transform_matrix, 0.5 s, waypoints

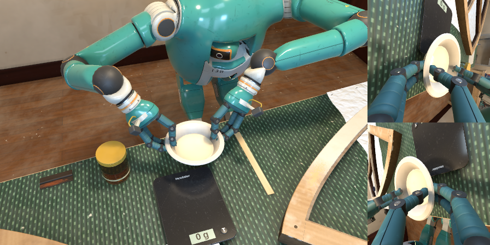R 490 -318 103, 35 54 -77, -13 -78 -61, 0, tips 0 -8 145, 12 6 146, -12 8 146. L 494 -185 100, 30 -63 -71, 7 -73 68, 0, tips 0 7 146, 12 -7 146, -12 -10 147. Camera 1010 -420 713, -68 19 -71, 27 96 -1
right matrix: 0.926 -0.134 0.353 0.490 -0.318 -0.781 0.537 -0.318 0.204 -0.610 -0.766 0.103; gripper: 0.000; thumb: 0.000 -0.008 0.145; index: 0.012 0.006 0.146; middle: -0.012 0.008 0.146
left matrix: 0.950 0.074 0.302 0.494 0.258 -0.729 -0.634 -0.185 0.173 0.681 -0.712 0.100; gripper: 0.000; thumb: 0.000 0.007 0.146; index: 0.012 -0.007 0.146; middle: -0.012 -0.010 0.147

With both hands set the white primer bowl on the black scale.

right matrix: 0.921 -0.135 0.365 0.591 -0.325 -0.782 0.532 -0.355 0.213 -0.608 -0.764 0.106; thumb: 0.000 0.007 0.138; index: 0.012 -0.002 0.142; middle: -0.012 -0.003 0.142
left matrix: 0.950 0.073 0.304 0.595 0.260 -0.727 -0.636 -0.222 0.175 0.683 -0.709 0.101; thumb: 0.000 -0.008 0.138; index: 0.012 0.003 0.141; middle: -0.012 0.003 0.142
